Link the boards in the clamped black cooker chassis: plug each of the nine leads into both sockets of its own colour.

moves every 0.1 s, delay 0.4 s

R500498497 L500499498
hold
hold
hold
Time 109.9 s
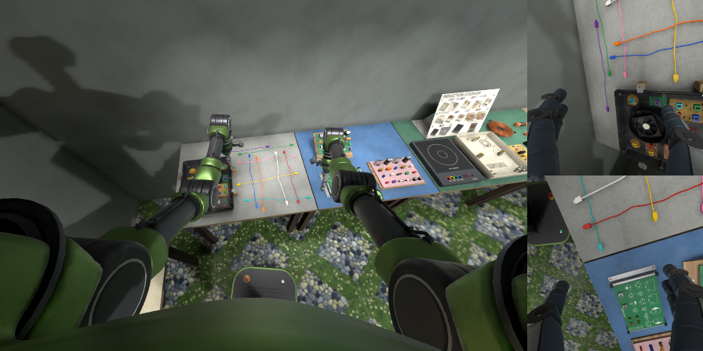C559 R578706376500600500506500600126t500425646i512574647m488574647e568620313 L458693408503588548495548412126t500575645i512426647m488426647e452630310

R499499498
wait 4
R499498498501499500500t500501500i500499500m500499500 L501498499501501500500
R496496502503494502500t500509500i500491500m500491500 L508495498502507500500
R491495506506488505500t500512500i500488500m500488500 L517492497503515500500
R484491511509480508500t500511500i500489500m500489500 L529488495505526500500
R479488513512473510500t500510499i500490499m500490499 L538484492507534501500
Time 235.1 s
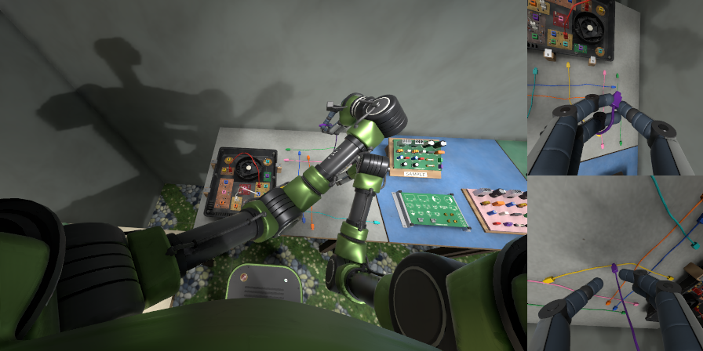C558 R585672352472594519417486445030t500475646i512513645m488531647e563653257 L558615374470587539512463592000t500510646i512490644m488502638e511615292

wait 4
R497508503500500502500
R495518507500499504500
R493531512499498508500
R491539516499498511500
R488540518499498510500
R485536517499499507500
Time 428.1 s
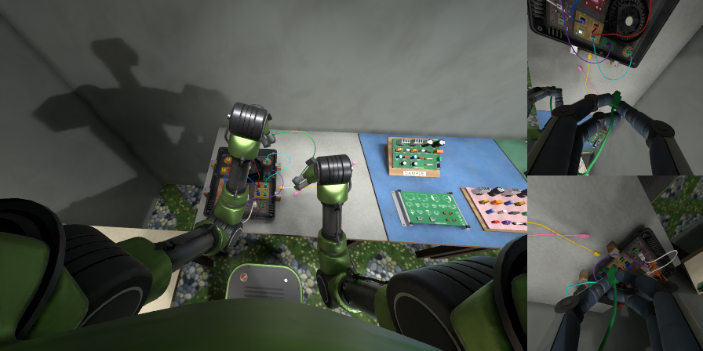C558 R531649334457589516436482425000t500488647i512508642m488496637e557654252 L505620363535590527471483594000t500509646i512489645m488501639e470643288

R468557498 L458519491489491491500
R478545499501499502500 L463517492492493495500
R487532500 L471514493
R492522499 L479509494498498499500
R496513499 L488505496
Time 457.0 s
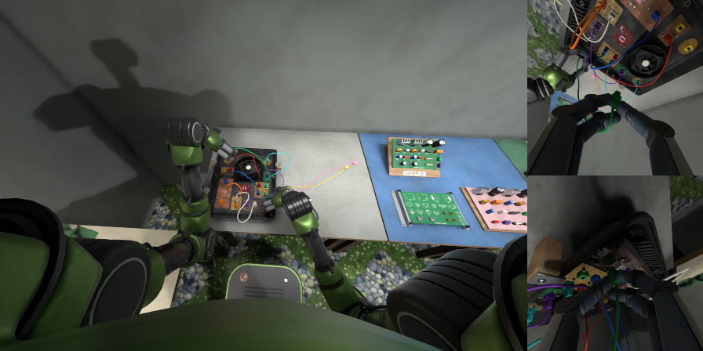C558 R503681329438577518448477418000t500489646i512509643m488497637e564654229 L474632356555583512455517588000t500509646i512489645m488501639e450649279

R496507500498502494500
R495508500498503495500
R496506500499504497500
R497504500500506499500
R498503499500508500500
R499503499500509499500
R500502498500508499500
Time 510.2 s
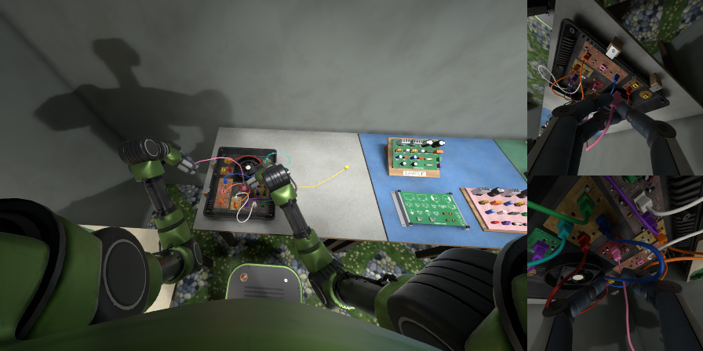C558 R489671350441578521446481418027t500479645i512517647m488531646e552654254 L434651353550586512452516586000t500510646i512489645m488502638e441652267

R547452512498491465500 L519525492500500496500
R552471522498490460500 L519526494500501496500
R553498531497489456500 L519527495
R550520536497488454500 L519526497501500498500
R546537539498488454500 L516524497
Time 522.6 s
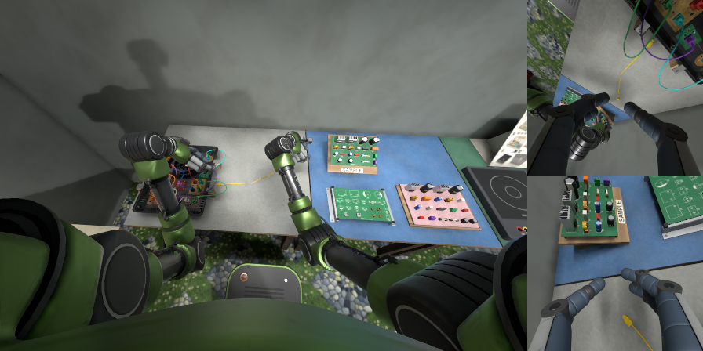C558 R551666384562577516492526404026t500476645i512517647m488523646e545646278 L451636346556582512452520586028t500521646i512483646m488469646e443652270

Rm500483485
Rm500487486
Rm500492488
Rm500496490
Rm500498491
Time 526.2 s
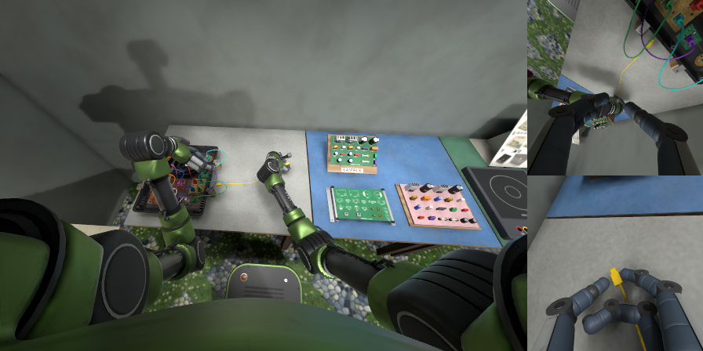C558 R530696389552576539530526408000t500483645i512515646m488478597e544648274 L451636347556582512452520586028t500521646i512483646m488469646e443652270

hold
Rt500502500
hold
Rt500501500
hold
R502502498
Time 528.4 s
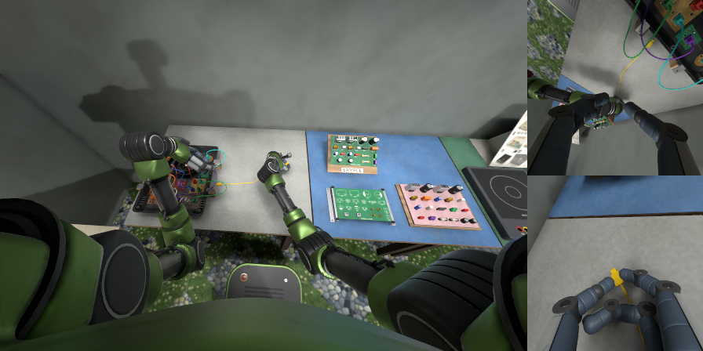C558 R530696389551576540530527409000t500490645i512514646m488478597e544648273 L451636347556582512452520586028t500521646i512483646m488469646e443652270

R499495496t500503499i498496499
R495482493i498497498
R488463489500503501500i498496498
R482444486502507501500t500503499i498496498
R478433483504512502500i498496499
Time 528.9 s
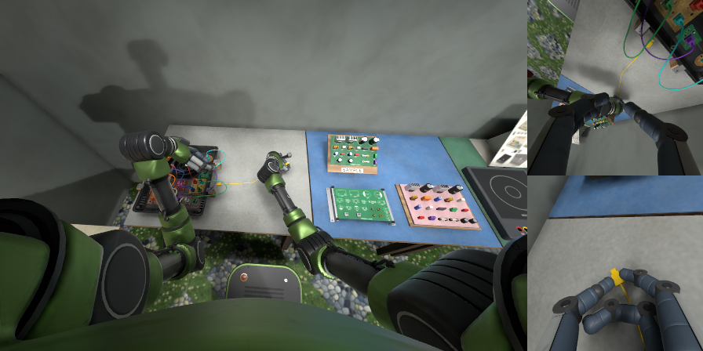C558 R530696389551576540530527409000t500490645i512514646m488478597e544648273 L451636347556582512452520586028t500521646i512483646m488469646e443652270

R477427483506517503500t500504499i498496499
R479425484507522505500i498496499
R481424486508525505500i498496499
R483423487509528506500
R485422488510530506500
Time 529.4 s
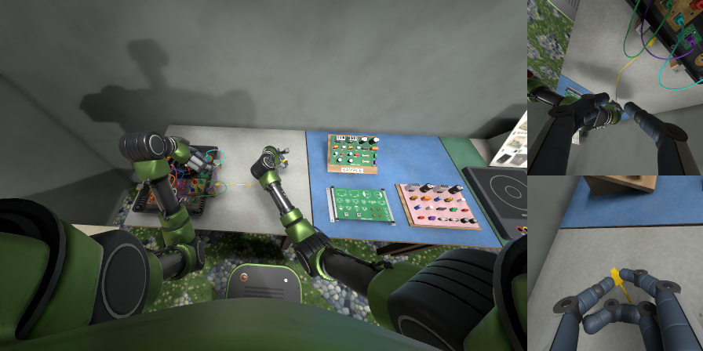C558 R525680385553576537524529407000t500491645i512514646m488478597e542648272 L450636346556582512452520586028t500521646i512483646m488469646e442652270

R486421489511531506500
R488421489511532506500
R491421489511532506500 L504499499
R497421488510532506500 L508499501
R509425485510531506500 L520498504
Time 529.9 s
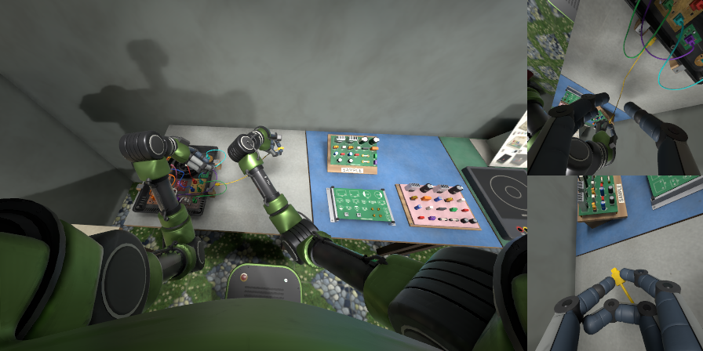C558 R517648379558577527488541410000t500492645i512515646m488478597e530641281 L451636347556582512452520586028t500521646i512483646m488469646e443652270

R526432482510530506500 L535497508500501501500
R544446478509528505500 L551496512500503502500
R559463474508525505500 L563495515500506503500
R568480471507521504500 L572494517500510504500
R572494469506517503500 L576494519500512505500
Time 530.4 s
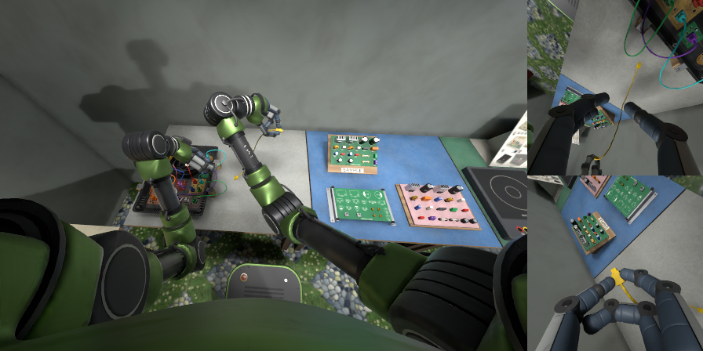C558 R515615374560579512446551432000t500492645i512515646m488478597e517624296 L453636347556582512452520586028t500521646i512483646m488469646e444652270

R574502468504512502500 L577495519500514507500
R574506468 L577495519501516507500
R570507469500503500500 L578499517501517508500
R563506472 L578506515500517508500
R552505477 L575518512500517508500
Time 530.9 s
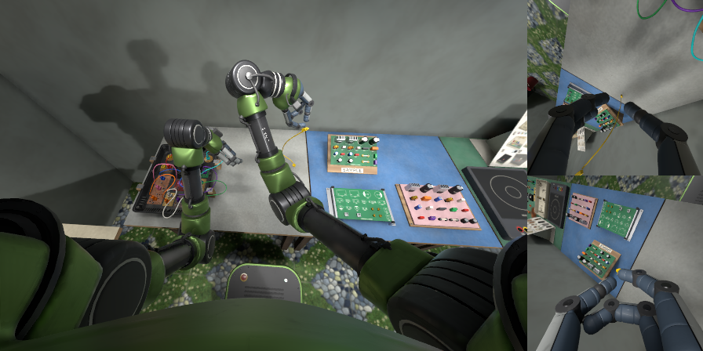C558 R537600364556583501424552462000t500494644i512512645m488478597e524623302 L478635354553585506460519590028t500521646i512483646m488469646e451649279

R540504482 L570530509500516507500
R526503488 L564542504501515506500
R513501493 L557551501501514506500
L550555498501511505500
L543553497500508503500
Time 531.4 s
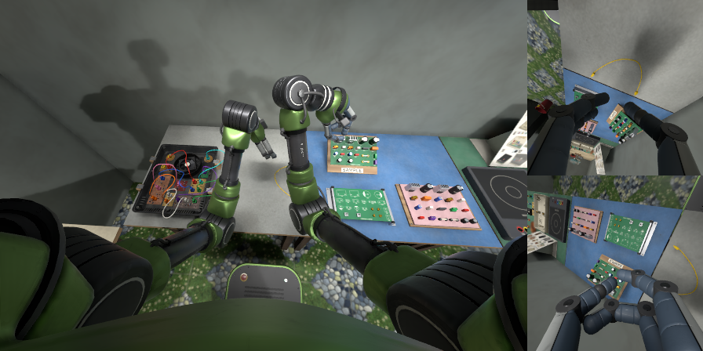C558 R565603352555584499421551467000t500494644i512511645m488478597e538634297 L510636362542590494481515597028t500521646i512483646m488469646e466643290

L535545496500505502500
L526535497
L517524498
hold
L503505499
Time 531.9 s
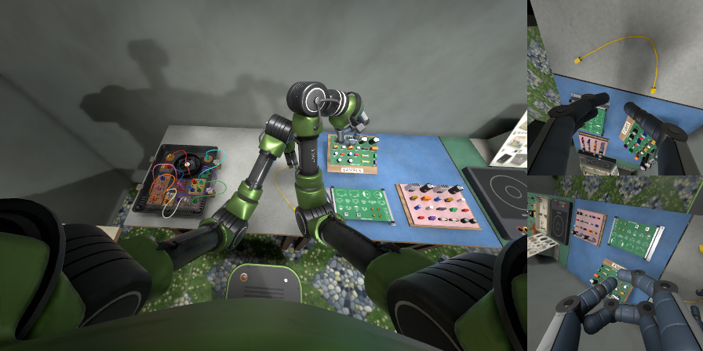C558 R572604349555584499421552467000t500494644i512511645m488478597e542636295 L534656363532594487499515599028t500521646i512484646m488469646e475641288

hold
hold
hold
B500503500
B500511500
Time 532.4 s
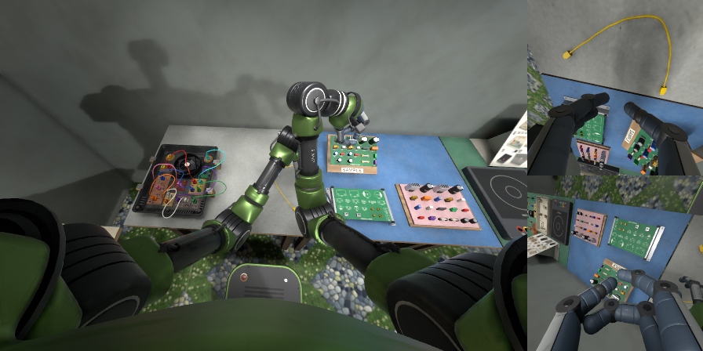C558 R572604349555584499421552467000t500494644i512511645m488478597e541636295 L542666362531594486501515599028t500521646i512484646m488469646e477641287

B500522500
B500533500
B500544500
B500553500
B500559499
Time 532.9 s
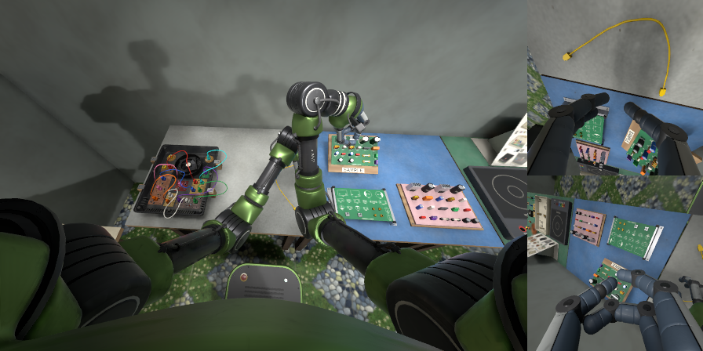C558 R571604349555584499421551467000t500494644i512511645m488478597e540636295 L541667362531594486501515599028t500521646i512484646m488469646e475641287

B500562499
B500564500
B500564500
B500562500
B500557500
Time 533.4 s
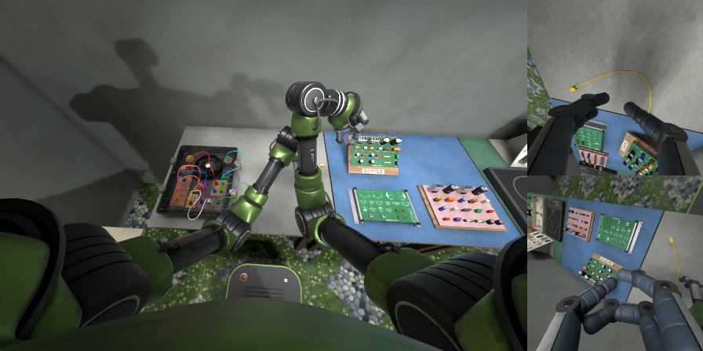C558 R571604349555583499421552467000t500494644i512511645m488478597e541636295 L541667362531594486501515599028t500521646i512484646m488469646e476641287

B500551500
B500543500
B500533500
B500522500
B500510500
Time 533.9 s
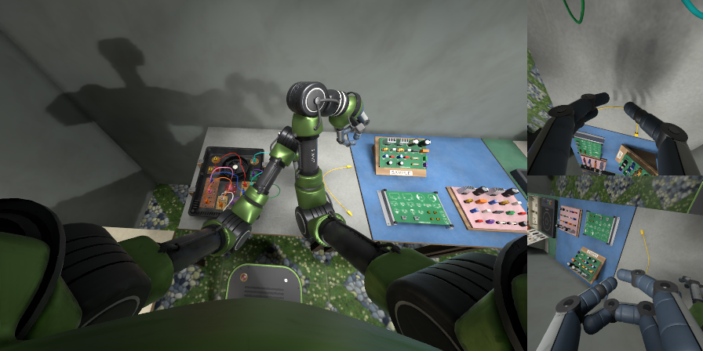C558 R572604349555583499421552467000t500494644i512511645m488478597e546636295 L543666362532594486501515599028t500521646i512484646m488469646e481641286

hold
hold
hold
hold
hold
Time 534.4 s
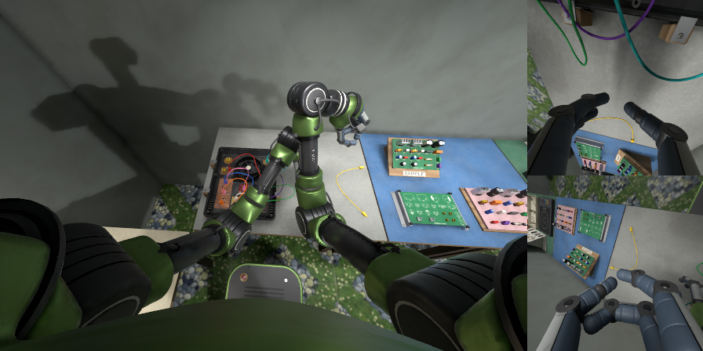C558 R572604349555583499421552467000t500494644i512511645m488478597e543636295 L543666362532594486501515599028t500521646i512484646m488469646e479641287

R505511493t500483500i500521498m500516520
R516526487500500501500t500473489i500521486m500541533
R530544479499498505500t500475485i500519486
R539556474499496509500i500507488
R543563471499493513500t500500493i500497496
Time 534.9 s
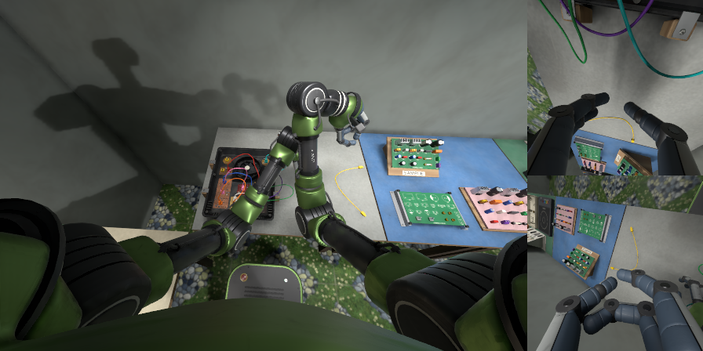C558 R572604349555583499421552467000t500494644i512511645m488478598e542636295 L542667362531594486501515599028t500521646i512484646m488469646e477641287

R544565469498492516500t500508498i500494499
R543566469498490519500
R543566469498490520500i500495500
R543567469498490521500i500498500
R542568470498490521500t500502499i500498499m500499500
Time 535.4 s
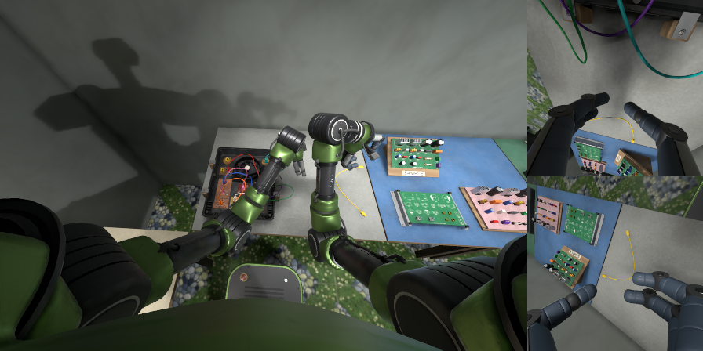C558 R585625341546589500418542462036t500470630i512528631m488518630e551646279 L542667362531594486501515599028t500521646i512484646m488469646e477641287

R539570472498490520500t500502500i500497500m500500501
R534572475498491518500t500502499i500498499m500499500
R526570481499493514500t500504498i500497499m500498499
R517564487500495509500t500501500i500499500m500501500
R509552492500497505500
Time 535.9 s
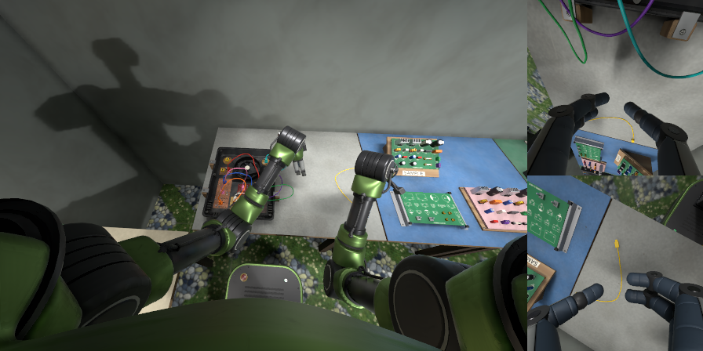C558 R604654328517598501416515449026t500478629i512522630m488519630e561654254 L542667362531594486501515599028t500521646i512484646m488469646e476641287

R503539496
R500523498
R499511499
hold
hold
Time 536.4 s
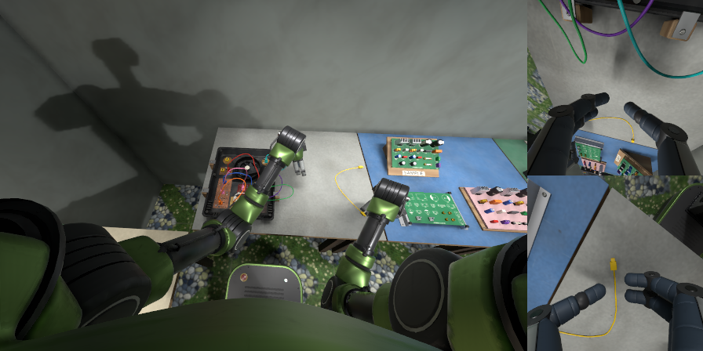C558 R613682322500600500419500442022t500480629i512520630m488519630e558655241 L542667362531594486501515599028t500521646i512483646m488469646e476641287

hold
R499507499
R499516499
R499525499
R498529500
R498526500
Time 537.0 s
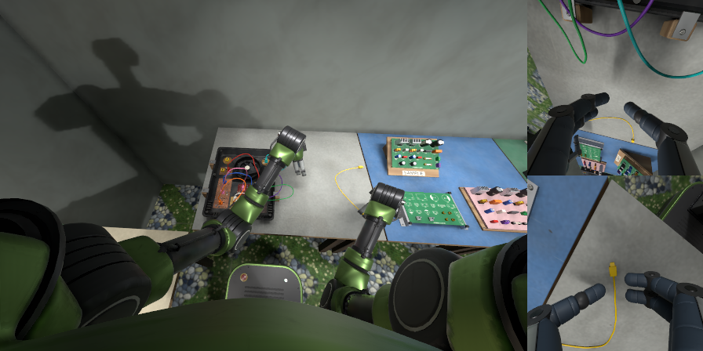C558 R613686322500600500419500441023t500480629i512520630m488520631e557655240 L542667362531594486501515599028t500521646i512484646m488469646e477641287

R498520500
R499512499
hold
hold
hold
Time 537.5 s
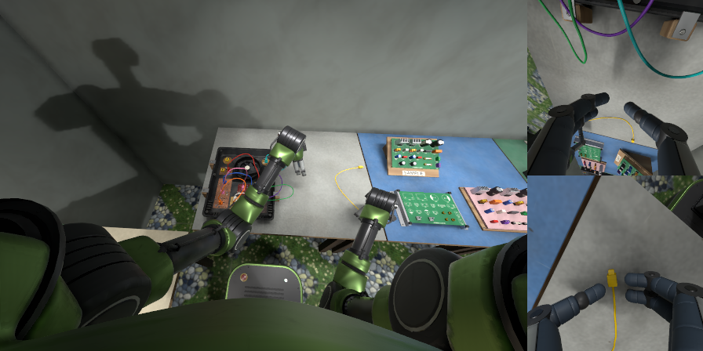C558 R613695322500600499419500441023t500480629i512520630m488520631e556655238 L542667362531594486501515599028t500521646i512484646m488469646e477641287

Rt500504500i500496500m500496500
Ri500495500m500495500
Rt500504500m500495500
Rt500504500i500495500m500495500
Rt500504500i500495500m500495500
Rt500504501m500495500
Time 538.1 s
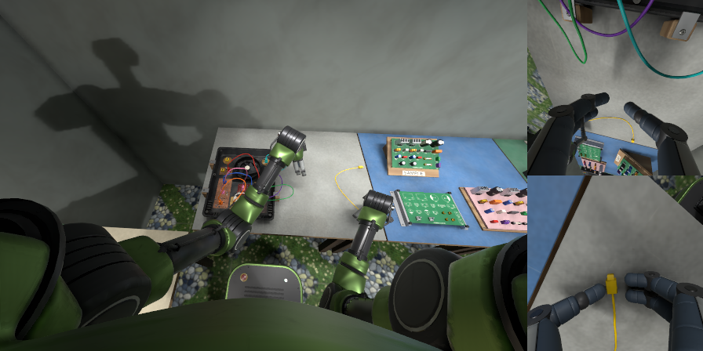C558 R613699322500600500419500441022t500480629i512519630m488519631e556655237 L542667362531594486501515599028t500521646i512483646m488469646e477641287

Rt500504501i500495500m500495500
Rt500499500i500499500m500499500
Rt500502498i500498499m500499499
Rt500505496i500497497m500497497
R499498500t500507496i500496497m500496497
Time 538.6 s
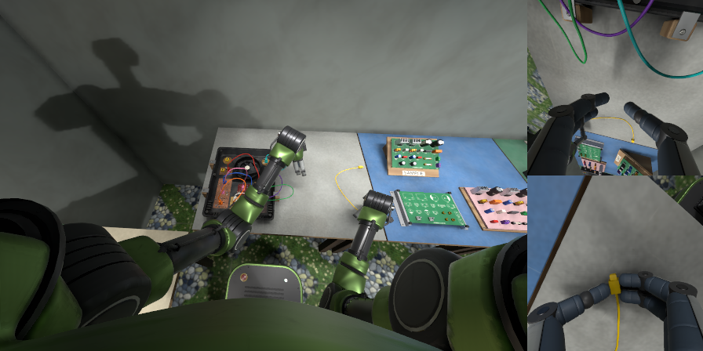C558 R613699322500600500419500441009t500486629i512513631m488512631e556655237 L542667362531594486501515599028t500521646i512484646m488469646e477641287

R498485502i500495498m500495498 L500499498
R496469505501500499500i500495498m500496498 L501500498
R495450511503499497500 L501500497500499500500
R495436516505499495500m500496498 L502501496
R497428521507498493500 L502501496500498500500
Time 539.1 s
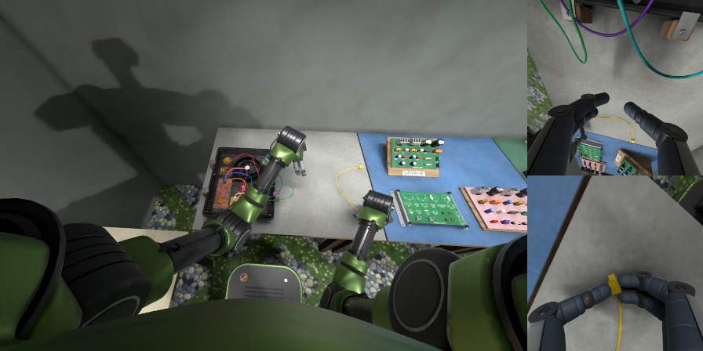C558 R612699322500600500419500441006t500487628i512512630m488510630e556655237 L542667362531594486501515599028t500521646i512484646m488469646e477641287

R500427524508498492500 L502501496500497500500
R504428528509498491500 L502501496500497500500
R508429531509498490500 L502501496500496500500
R509430533509497490500 L502501497500496500500
R511430534510497489500 L501500497
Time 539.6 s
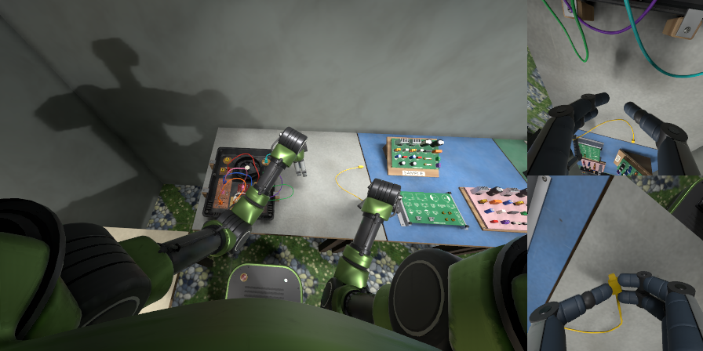C558 R611679327505600505420507441006t500488628i512512631m488510630e558655242 L543667362531594486499515599028t500521646i512484646m488469646e477641287

R510431534509497490500 L501500497500497500500
R510431534509498490500 L501500497500497500500
R505430533507499492500 L501500497500496499500
R497431530506499494500 L501500497501496499500
R478436521504499496500 L501500497501496500500
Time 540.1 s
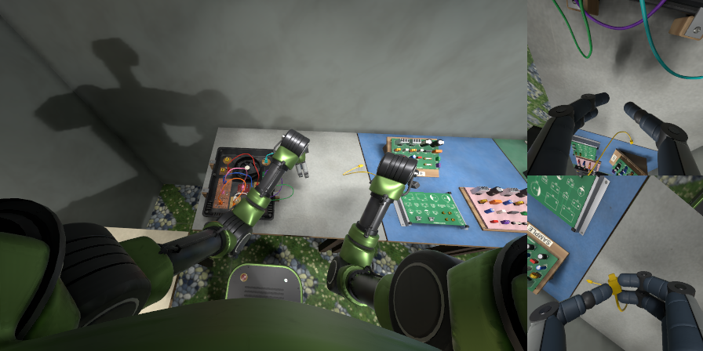C558 R615649341519597518424526440006t500488628i512512631m488510630e565653257 L544668360532594488494515599028t500521646i512484646m488469646e477642285

R458445510 L501500497501497500500
R441459498 L501500496500497500500
R430472489 L501501496500497499500
R426481483 L501501496500497499500
R425486481 L502501496500497500500
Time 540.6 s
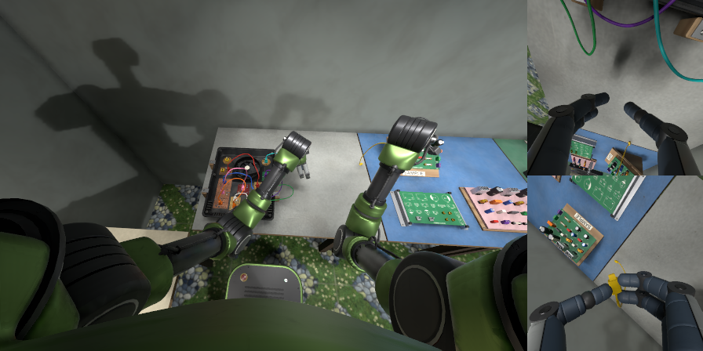C558 R616620355528592528429540441006t500488628i512512631m488510630e571645280 L545668359533594490489514598028t500521646i512484646m488469646e477642284

R430488481 L502501496500497500500
R438490483 L502501496
R450492486 L502500497
R463494490
R478496494 L501500498
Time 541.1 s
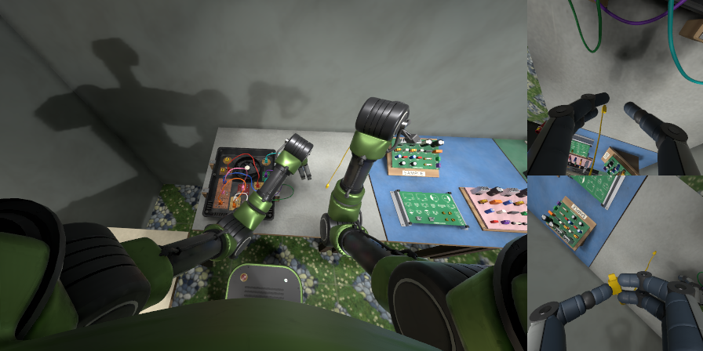C558 R588608351529591529430541442006t500488628i512512631m488510630e559642288 L546669358534594491485514598028t500521646i512483646m488469646e478642283

hold
R497499498
hold
hold
hold
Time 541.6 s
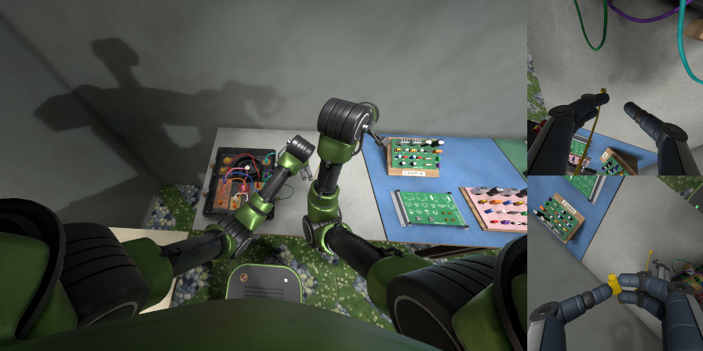C558 R569604346529591529430541442006t500488627i512512631m488510630e547641289 L547669358534594492483515597028t500521646i512483646m488469646e478642283

hold
hold
hold
hold
hold
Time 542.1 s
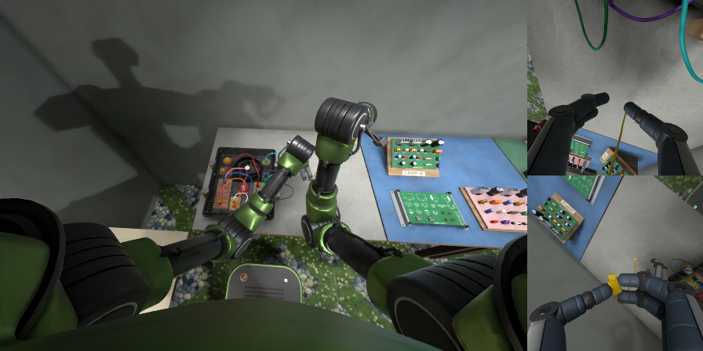C558 R568604346529591529430541442006t500488627i512512631m488510630e546641289 L547669357534594492483515598028t500521646i512484646m488469646e478643283

hold
hold
hold
hold
hold
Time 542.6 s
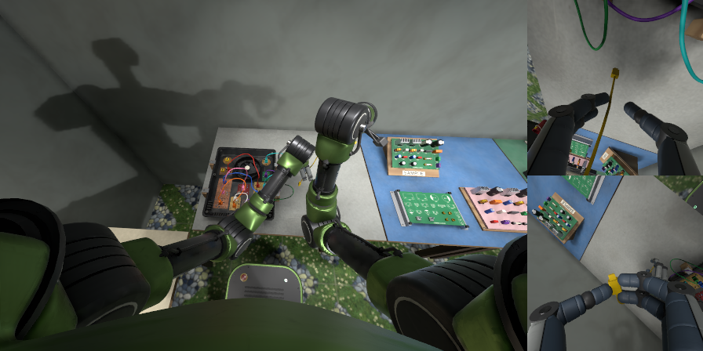C558 R568604346529591529430541442006t500488627i512512631m488510630e546641289 L547669357534594492483515598028t500521646i512483646m488469646e478643283

hold
hold
hold
hold
hold
